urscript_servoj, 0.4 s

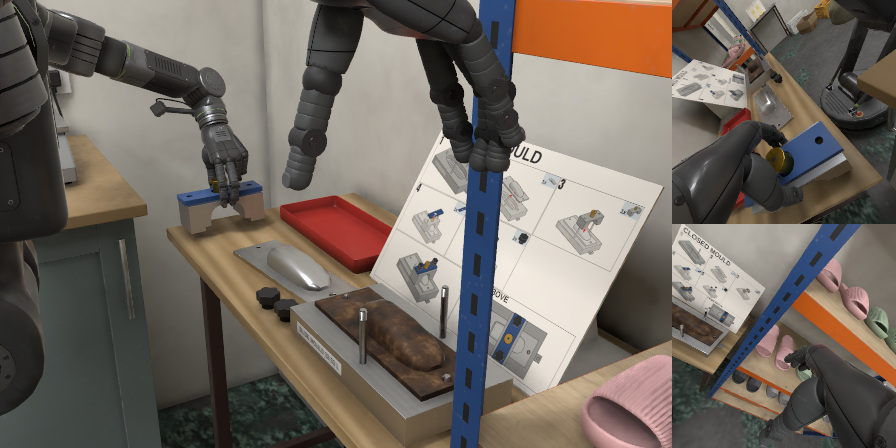R joints 102 109 -62 137 -82 87 -150, 252 -387 408, 0 0 -100, 100 0 0, 96, tips 15 -12 123, 21 106 124, 4 106 125, -13 107 122, -28 104 102. L joints 56 69 -78 48 131 -82 -118, 367 548 73, 0 -1 -100, -10 99 -1, 63, tips 15 -8 125, 24 -86 126, 6 -86 125, -10 -43 56, -22 -41 51. Torso joints 377. Base. Camera 62 -744 524, 37 85 -37, 92 -40 -1
servoj([1.7769, 1.9011, -1.0823, 2.3928, -1.4288, 1.5134, -2.6187]) # right
rq_move(0) # right
set_thumb([0.015, -0.012, 0.123]) # right
set_index([0.021, 0.106, 0.124]) # right
set_middle([0.004, 0.106, 0.125]) # right
set_ring([-0.013, 0.107, 0.122]) # right
set_little([-0.028, 0.104, 0.102]) # right
servoj([0.9747, 1.2121, -1.3699, 0.8429, 2.2901, -1.4242, -2.0553]) # left
rq_move(87) # left
set_thumb([0.015, -0.008, 0.125]) # left
set_index([0.024, -0.086, 0.126]) # left
set_middle([0.006, -0.086, 0.125]) # left
set_ring([-0.010, -0.043, 0.056]) # left
set_little([-0.022, -0.041, 0.051]) # left
set_torso([0.377])
set_base([0.000, 0.000, 0.0000])

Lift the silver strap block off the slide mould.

servoj([1.7770, 1.9051, -1.0843, 2.3926, -1.4284, 1.5111, -2.6223]) # right
servoj([0.9584, 1.1786, -1.3650, 0.7713, 2.2865, -1.4376, -2.0946]) # left
rq_move(126) # left
set_thumb([0.020, -0.060, 0.109]) # left
set_index([0.022, -0.059, 0.122]) # left
set_middle([0.006, -0.060, 0.119]) # left
set_ring([-0.010, -0.043, 0.055]) # left
set_little([-0.021, -0.041, 0.052]) # left
set_base([0.000, 0.000, 0.0001])
